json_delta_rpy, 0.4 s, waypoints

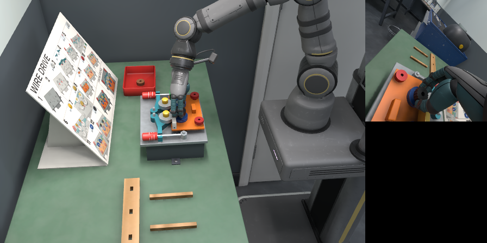R 449 45 938, -1 0 -100, 39 92 0, 21, tips 11 20 104, 21 54 106, 6 54 105. Base. Camera 507 832 1583, -6 -75 -66, -100 8 0

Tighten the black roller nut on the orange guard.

{"arm": {"position": {"x": -1.2, "y": -1.0, "z": 0.7}, "rotation": {"roll": 0.0, "pitch": -0.3, "yaw": -54.4}, "grip": 0.08, "thumb": {"thumb_x": 5.1, "thumb_y": 22.1, "thumb_z": -7.0}, "index": {"index_x": -2.0, "index_y": -11.2, "index_z": -3.3}, "middle": {"middle_x": -0.4, "middle_y": -8.1, "middle_z": -3.1}}, "base": {"forward": -0.1, "left": 0.1, "turn_left": 0.0}}
